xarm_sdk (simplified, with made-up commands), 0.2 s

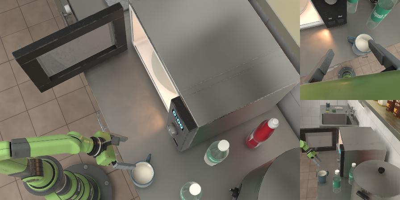R 302 -221 163, 51 -46 -73, -43 -87 24, 104. Camera 176 -453 1374, 25 25 -93, 73 -69 1
arm.set_servo_cartesian([301.6, -220.6, 162.8, 161.7, -40.1, -14.4])
arm.set_gripper_position(850)

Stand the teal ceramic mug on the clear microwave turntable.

arm.set_servo_cartesian([305.9, -235.3, 151.8, 160.4, -47.4, -15.6])
